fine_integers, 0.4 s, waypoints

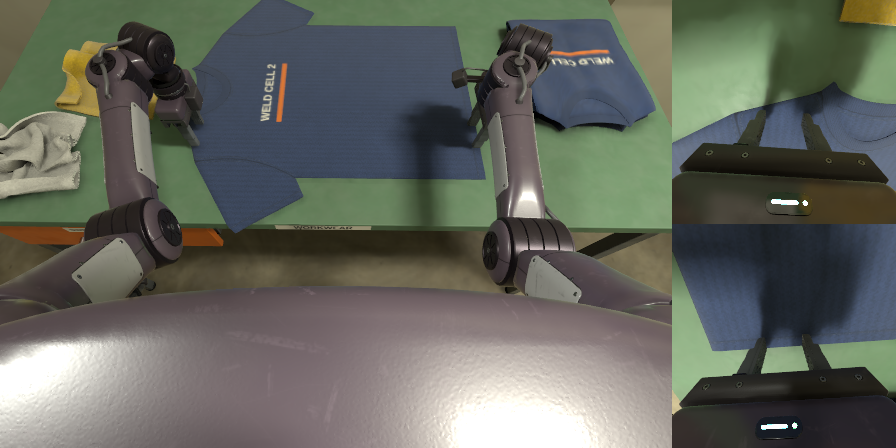R 608 -317 822, 0 0 -100, 100 0 0, 51. L 613 319 822, 0 0 -100, 100 0 0, 51. Base. Head 0 66. Camera 116 0 1420, 40 0 -92, 0 -100 0
60843,-31667,82163,22204,22216,41,5097,61285,31941,82172,22170,22254,-50,5097,0,0,0,3,11511

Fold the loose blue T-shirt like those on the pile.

60860,-31666,81748,22210,22202,44,5097,61284,31963,81722,22174,22256,-54,5097,-3,9,-2,-2,11509
